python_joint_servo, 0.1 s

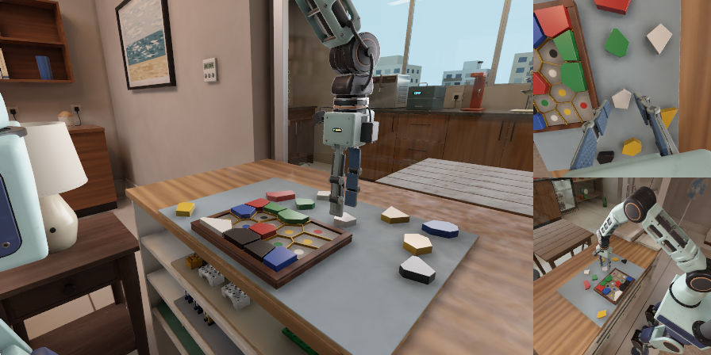R joints -10 53 -19 91 23 40 62, 575 -28 58, 0 0 -100, 99 14 0, 54. Torso joints 416. Base. Camera 105 -328 271, 62 73 -29, 76 -66 -2
arm.servo_j([-0.176, 0.919, -0.326, 1.584, 0.406, 0.703, 1.091])
arm.gripper.move(0.054)
torso.move(0.416)
base.move(0.000, 0.000, 0.000)

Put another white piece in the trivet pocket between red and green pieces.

arm.servo_j([-0.171, 0.941, -0.317, 1.581, 0.413, 0.681, 1.086])
